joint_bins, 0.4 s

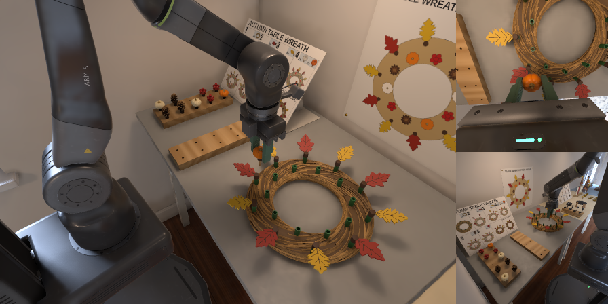R joints 13 23 103 1 51 -4, 443 -162 157, 4 1 -100, -16 -99 -1, 35. Torso joints 425. Base. Camera 71 -503 618, 46 58 -67, 77 -64 -3

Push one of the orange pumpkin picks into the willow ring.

176 139 111 131 134 78 1 128 128 128 128
